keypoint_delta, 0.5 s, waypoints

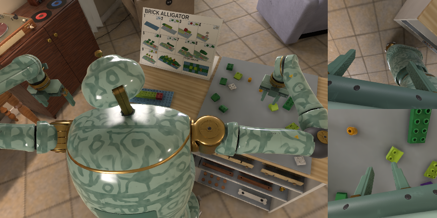R 382 792 560, 0 100 2, 85 1 -52, 37. L -510 661 516, 0 100 0, 100 0 -5, 110. Base. Camera 857, -9 82 56, 99 11 0

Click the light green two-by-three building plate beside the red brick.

R640500471523501521480501479 L500500500 B500500500
